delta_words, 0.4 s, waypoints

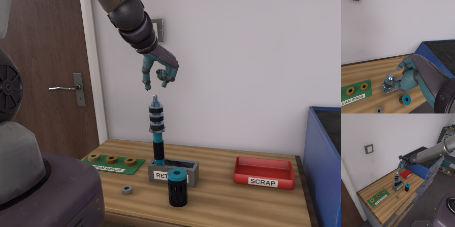R -46 146 754, -20 93 31, 84 0 54, 21, tips 15 21 125, 16 72 126, 6 43 74, -10 40 66, -21 39 60. Base. Camera 466, -1 30 95, 100 5 0

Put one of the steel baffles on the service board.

R left 6 down 53 away 13 cw 1t500500500i500500500m500500500r500500500l501500500 B500500500
